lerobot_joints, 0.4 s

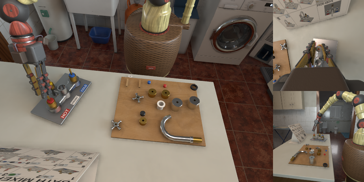R joints 45 21 32 72 25 45 -52, 589 -445 165, 36 7 -93, -15 -98 -13, 23. Torso joints 205. Camera 952 -96 686, -60 1 -80, -5 100 5
{"j1.pos": 45.4, "j2.pos": 21.0, "j3.pos": 31.8, "j4.pos": 71.9, "j5.pos": 25.5, "j6.pos": 45.5, "j7.pos": -51.7, "grip.pos": 18, "t1.pos": 204.9}

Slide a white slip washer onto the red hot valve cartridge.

{"j1.pos": 45.6, "j2.pos": 19.8, "j3.pos": 33.5, "j4.pos": 73.3, "j5.pos": 28.2, "j6.pos": 42.4, "j7.pos": -54.9, "grip.pos": 17, "t1.pos": 204.9}
